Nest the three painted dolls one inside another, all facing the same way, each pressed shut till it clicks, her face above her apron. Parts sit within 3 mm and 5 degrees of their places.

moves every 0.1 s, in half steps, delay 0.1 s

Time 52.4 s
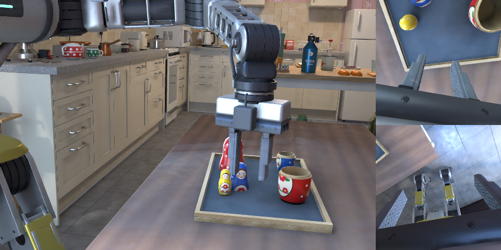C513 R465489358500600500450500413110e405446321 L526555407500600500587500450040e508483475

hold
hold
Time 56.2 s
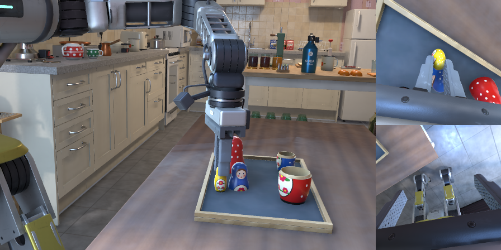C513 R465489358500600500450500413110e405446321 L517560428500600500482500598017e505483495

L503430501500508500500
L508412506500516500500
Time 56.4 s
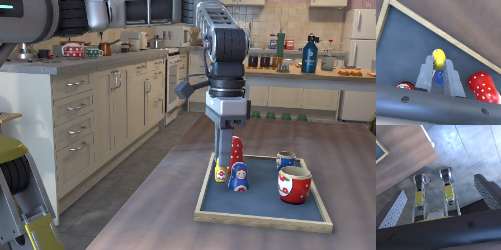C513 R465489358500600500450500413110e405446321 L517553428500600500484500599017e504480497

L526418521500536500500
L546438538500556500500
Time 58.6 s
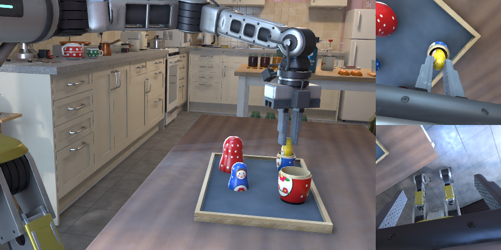C513 R465489358500600500450500413110e405446321 L556558459500600500596500527017e502487504

L500524500e504502492
hold
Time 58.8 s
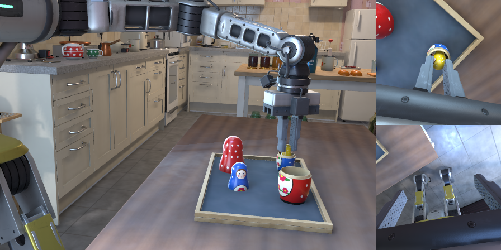C513 R465489358500600500450500413110e405446321 L556561459500600500596500527017e502487503

hold
L500500500
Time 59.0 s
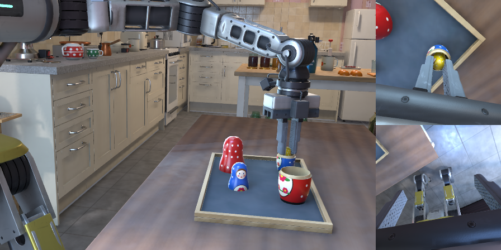C513 R465489358500600500450500413110e405446321 L556561459500600500596500527017e502487503

hold
L500500500498500501537
hold
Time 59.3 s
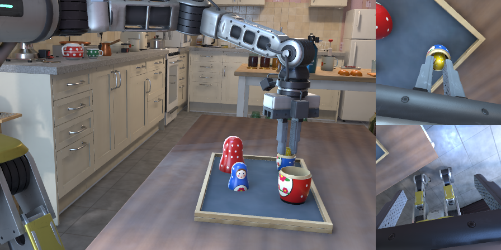C513 R465489358500600500450500413110e405446321 L556561459500600500596500527017e502487503

L500500500500500500500
hold
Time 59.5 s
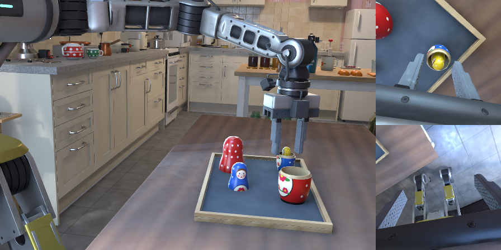C513 R465489358500600500450500413110e405446321 L556561459500600500596500527054e502487503

L500496500
L500478500
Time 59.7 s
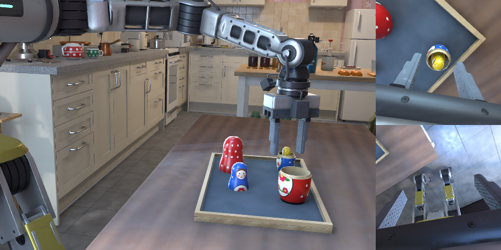C513 R465489358500600500450500413110e405446321 L556561459500600500596500527054e502487503

L496458495
L473454475
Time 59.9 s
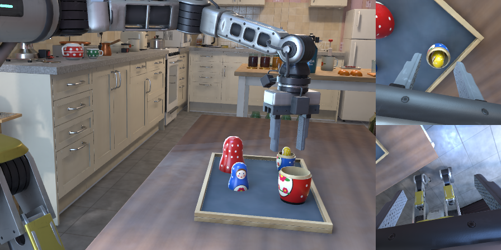C513 R465489358500600500450500413110e405446321 L556556459500600500596500527054e502485504

L444462451
L426478434
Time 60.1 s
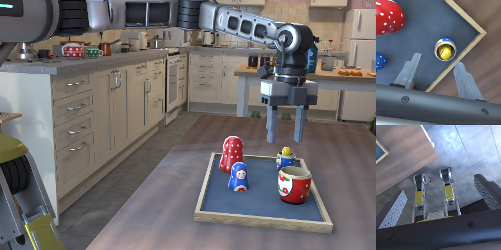C513 R465489358500600500450500413110e405446321 L550552454500600500596500527054e501483505

L417494426
L414508425
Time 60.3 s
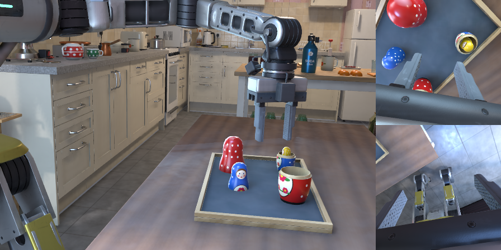C513 R465489358500600500450500413110e405446321 L543551448500600500596500527054e501483505

L420514429e511496475
L438518445e512492471
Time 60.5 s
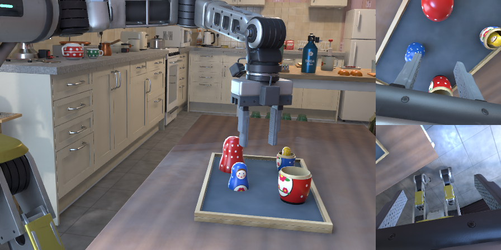C513 R465489358500600500450500413110e405445321 L532552438500600500596500527054e502483502

L460518463e508502480
L479512482e504502488
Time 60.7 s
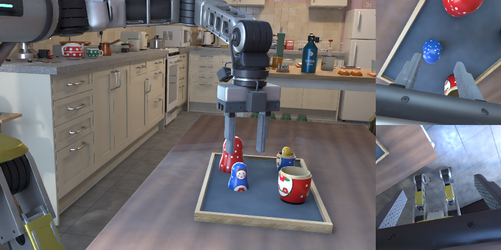C513 R465489358500600500450500413110e405446321 L527554433500600500596500527054e503482499

Le500500500
hold
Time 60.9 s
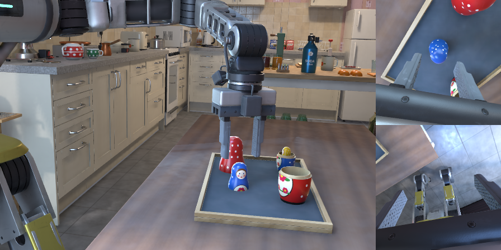C513 R465489358500600500450500413110e405446321 L526555433500600500596500527054e503482499

hold
L503512501
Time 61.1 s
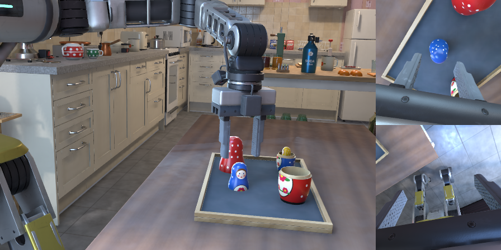C513 R465489358500600500450500413110e405446321 L526555433500600500596500527054e503483499

L503522501
L500532500
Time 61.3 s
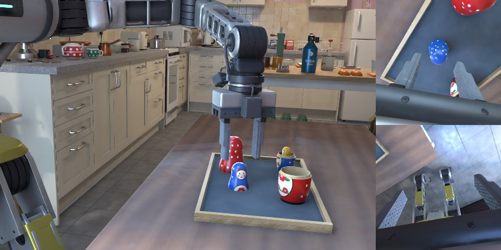C513 R465489358500600500450500413110e405446321 L527557433500600500596500527054e504484499

L500538500
L500536500
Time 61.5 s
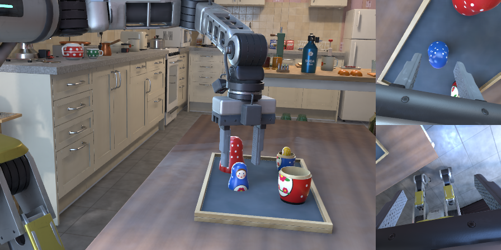C513 R465489358500600500450500413110e405446321 L527562433500600500596500527054e504485498

L500528500
L500514500
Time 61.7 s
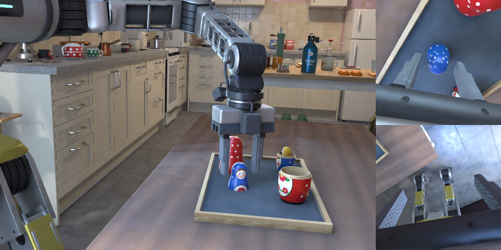C513 R465489358500600500450500413110e405446321 L527565433500600500596500527054e504487497

L500504500
hold
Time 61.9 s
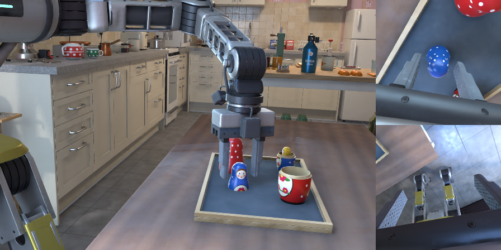C513 R465489358500600500450500413110e405446321 L527565433500600500596500527054e504487497

hold
L500500500500500500460
L500500500500500500460
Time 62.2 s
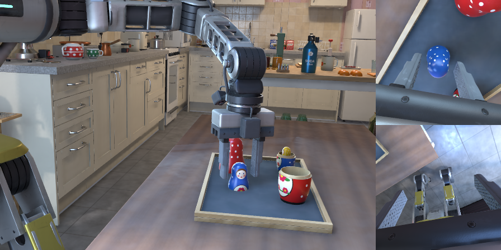C513 R465489358500600500450500413110e405446321 L527565433500600500596500527036e504487497

L500500500500500500464
hold
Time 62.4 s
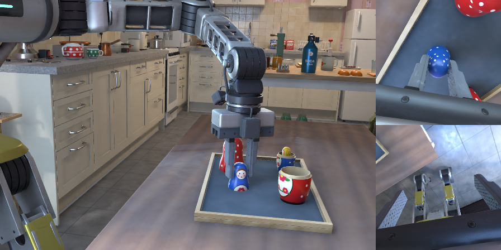C513 R465489358500600500450500413110e405446321 L527565433500600500596500527030e504487497

L501492502500506500500
L503478503500514500500
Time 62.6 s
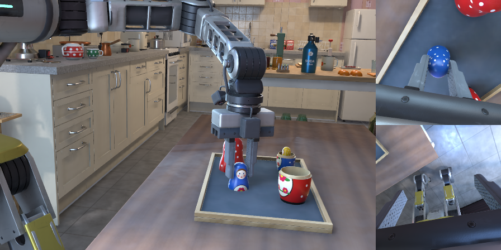C513 R465489358500600500450500413110e405446321 L527565433500600500597500525030e504487498

L514464510500530500500
L527458525500554500500
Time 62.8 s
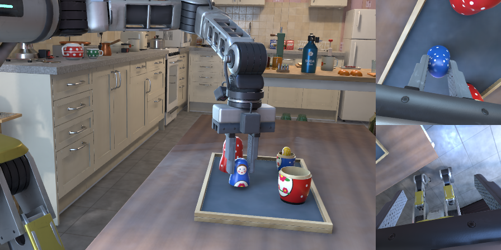C513 R465489358500600500450500413110e405446321 L528561434500600500599500514030e504485499

L540460537500570500500
L548462543500576500500
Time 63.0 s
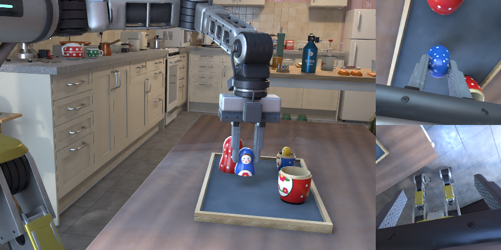C513 R465489358500600500450500413110e405446321 L532556438500600500599500488030e503484502

L554466548502578499500e491486518
L556470549502578499500
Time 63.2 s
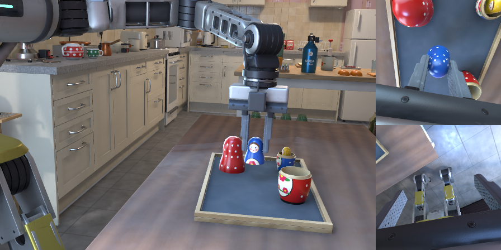C513 R465489358500600500450500413110e405446321 L538552443500600500592500460030e502483504

L556474549500578500500
L555478551500580500500
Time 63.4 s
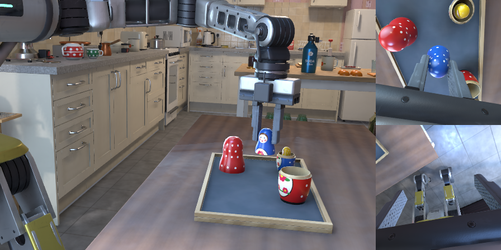C513 R465489358500600500450500413110e405446321 L544549449500600500576500435030e501482505

L552484550500580500500
L549490545502578499500
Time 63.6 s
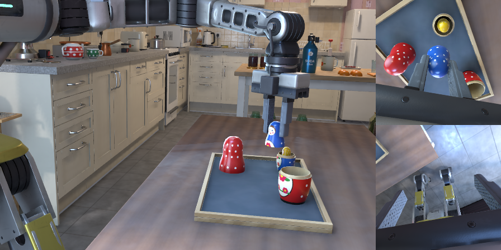C513 R465489358500600500450500413110e405446321 L549548453500600500559500419030e501483506

L538498534502568499500
L523508520500552500500
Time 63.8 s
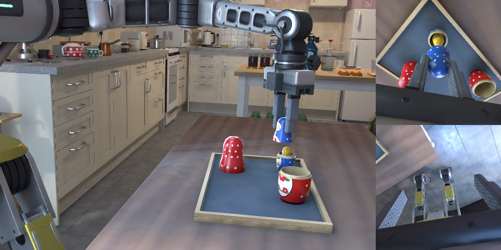C513 R465489358500600500450500413110e405446321 L554547458500600500534500406030e501483506

L511510509499534498500
hold
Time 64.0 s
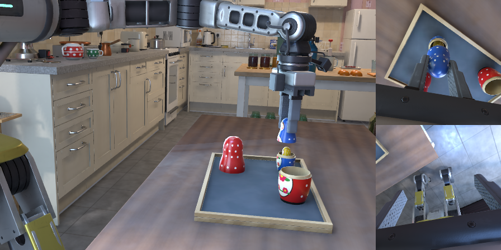C513 R465489358500600500450500413110e405446321 L556548459500600500515500401030e501484505

hold
L500500500500500500500
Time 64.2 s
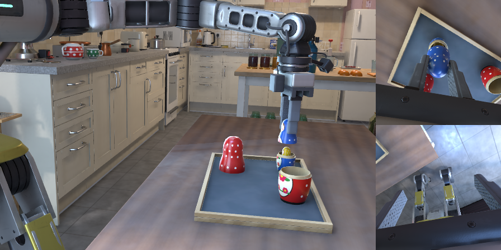C513 R465489358500600500450500413110e405446321 L556548460500600500514500401030e501484505

hold
hold
L500514500
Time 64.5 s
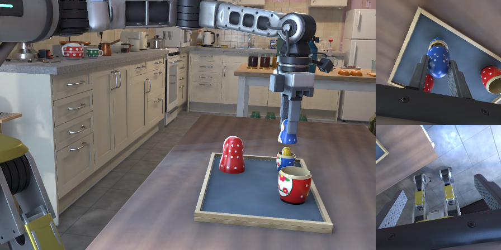C513 R465489358500600500450500413110e405446321 L556548460500600500514500401030e501484505

L500526500
L500530500
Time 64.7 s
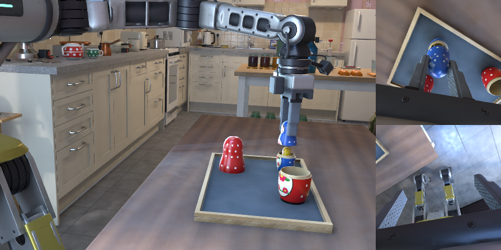C513 R465489358500600500450500413110e405446321 L556550460500600500514500401030e501484505

L500526500
L500516500e503498495
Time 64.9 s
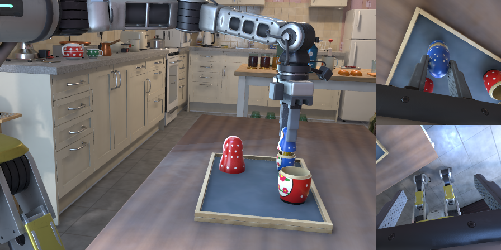C513 R465489358500600500450500413110e405446321 L556554460500600500514500401030e501486505

hold
hold
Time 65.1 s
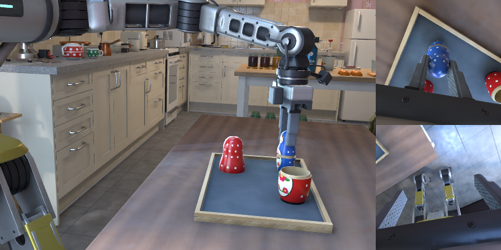C513 R465489358500600500450500413110e405446321 L556555460500600500514500401030e501485504

hold
L499506503
L499510503
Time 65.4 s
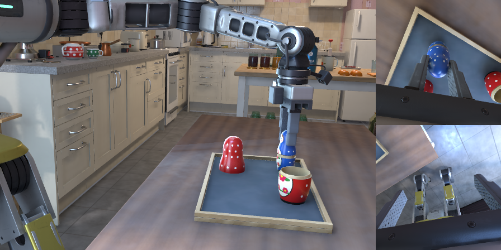C513 R465489358500600500450500413110e405446321 L556555460500600500514500401030e501485505

L500512500
L500512500
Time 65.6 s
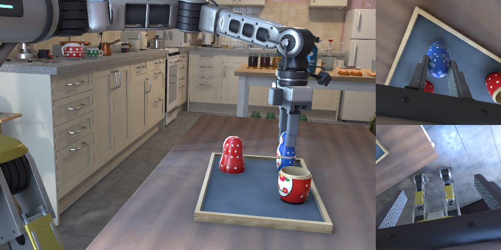C513 R465489358500600500450500413110e405446321 L556556460500600500514500401030e501486505

L500512500
L500514500
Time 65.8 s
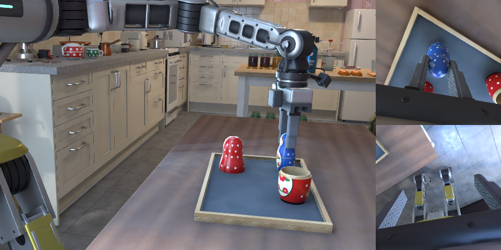C513 R465489358500600500450500413110e405446321 L556557460501600500514500401030e501486504

hold
hold
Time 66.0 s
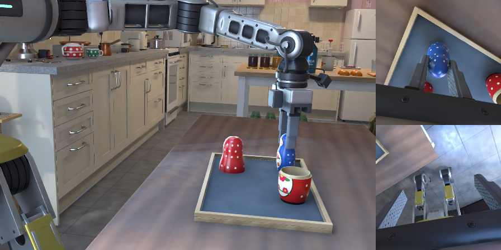C513 R465489358500600500450500413110e405446321 L556557460501600500514500401030e501486504

L498496501
L499476496
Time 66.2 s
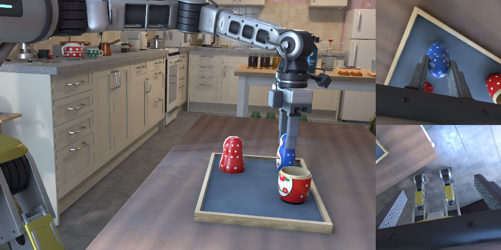C513 R465489358500600500450500413110e405446321 L556557460500600500514500401030e501486504

L497450478500492500500
L493434454500486500500
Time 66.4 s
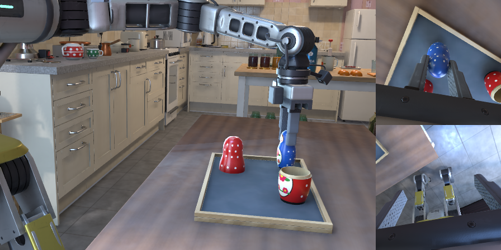C513 R465489358500600500450500413110e405446321 L556551458500600500517500401030e501484504

L490440430501482502500
L486452414501480502500
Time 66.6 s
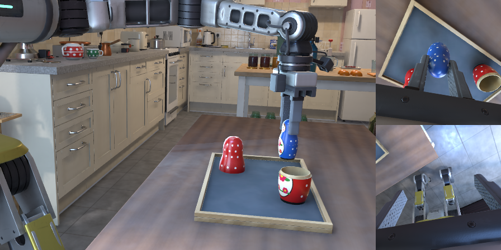C513 R465489358500600500450500413110e405446321 L555545450500600500523500403030e503482500

L486464406500480500500
L485472404500480500500
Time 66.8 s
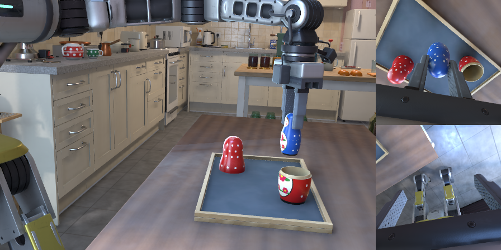C513 R465489358500600500450500413110e405446321 L553540440500600500531500405030e505480494

L486482406500478500500e515486430
L486492414500480500500e510488434
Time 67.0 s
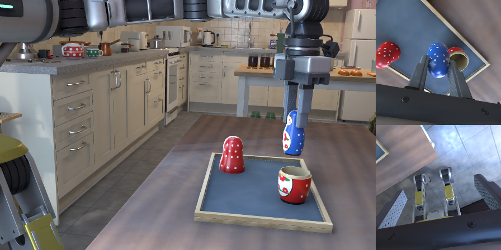C513 R465489358500600500450500413110e405445321 L551538429499600500539501408030e507479486

L490504436499484498500
L493512460497486499500
